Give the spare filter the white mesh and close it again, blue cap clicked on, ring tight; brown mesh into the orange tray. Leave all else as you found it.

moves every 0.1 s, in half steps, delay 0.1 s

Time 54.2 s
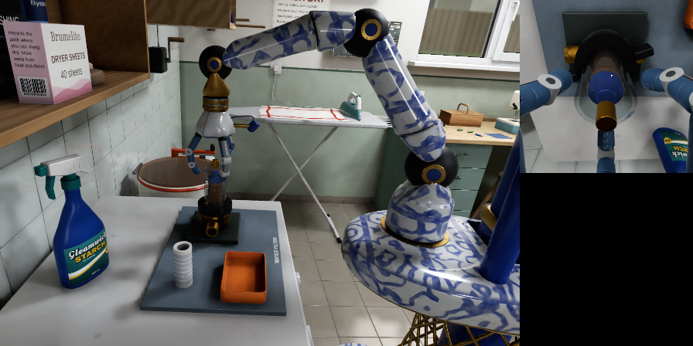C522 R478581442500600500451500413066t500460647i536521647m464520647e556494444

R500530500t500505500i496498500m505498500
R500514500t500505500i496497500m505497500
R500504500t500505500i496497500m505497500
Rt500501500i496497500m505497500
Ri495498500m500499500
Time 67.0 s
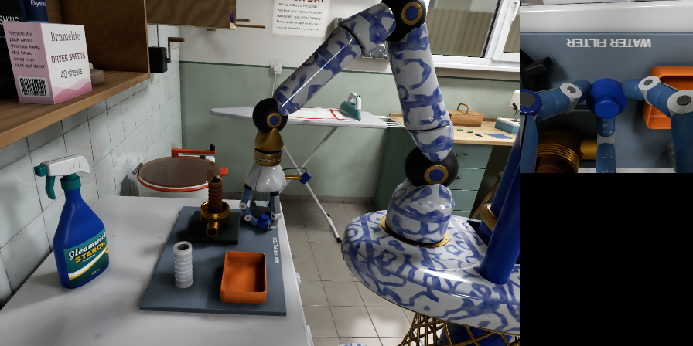C522 R509607423501600500451500413028t500477646i520512646m483510646e567487437

R500570500
R500546500
R500526500
R500510500t500526486i467480476m532483477
Rt500522489i473483481m527486483
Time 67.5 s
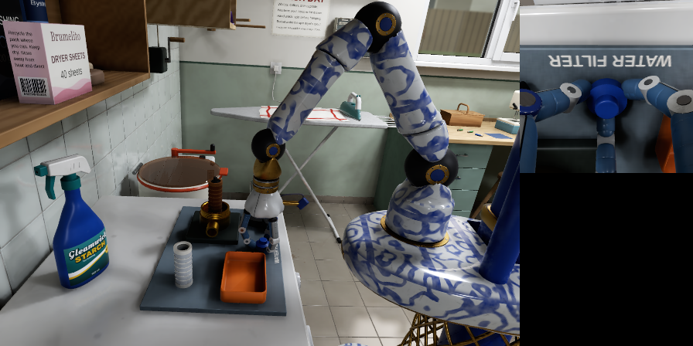C522 R508616423500600500452500413028t500477646i520512646m483509646e560490437

Rt500525487i470481478m530484480
Rt500527485i466479475m533482477
Rt500522489i472483482m527485483
R500502500t500508497i489494496m510495496
R500500500t500499500i500500501m499500500
Rt500499500i501501500m499501500
Rt500499500i502501500m499501500
Rt500499500i502501500m499501500
Rt500495500i505503500m494504500
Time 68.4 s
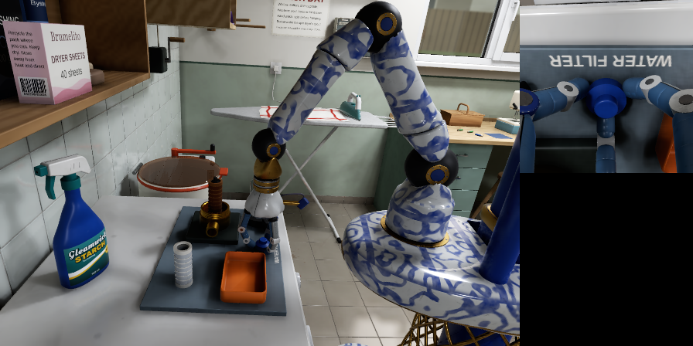C522 R508615424500600500451500413034t500474646i523513646m480511646e560490437

Rt500488500i510506500m486508500
R500500500t500492500i505503500m491505500
R500486500t500491500i508505500m490506500
R500464500t500492500i509506500m490507500
R500438500t500497500i504503500m495503500
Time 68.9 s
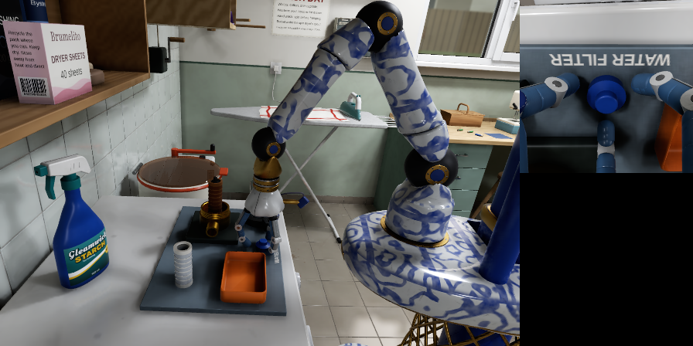C522 R508612423500600500452500413060t500461646i533519646m467519646e563489437

R500418500t500501500i500500501m500500501
R500402500m503498501
R499396502
R489402507i499499500
R477410512
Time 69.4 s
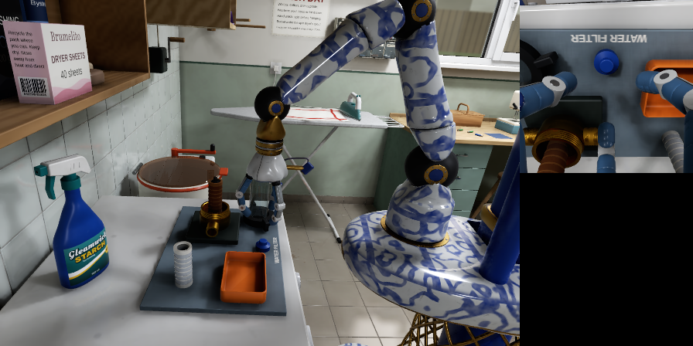C522 R507586424499600500451500413059t500462646i533519647m468519647e577482435

R459428523
R443446534
R426468545
R415486553
R412498553
